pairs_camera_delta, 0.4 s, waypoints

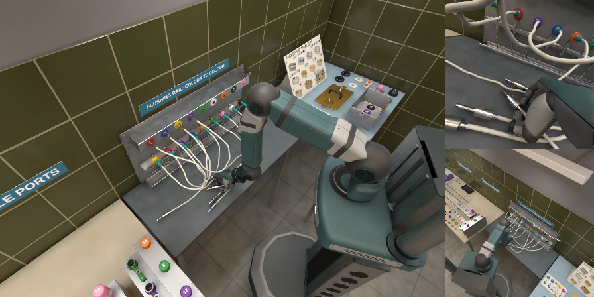R -19 187 1148, -29 77 56, -58 -61 54, 6, tips 18 32 105, 18 63 108, 6 44 74. Base. Camera 983, 1 -66 -75

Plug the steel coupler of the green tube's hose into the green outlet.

position x=+0 y=+1 z=+1 rotation rx=+0.0 ry=-0.4 rz=+0.3 grip=-6 thumb thumb_x=+0 thumb_y=+2 thumb_z=+1 index index_x=+1 index_y=-5 index_z=+0 middle middle_x=-1 middle_y=+0 middle_z=+0 | base forward=+0 left=+0 turn_left=+0.0
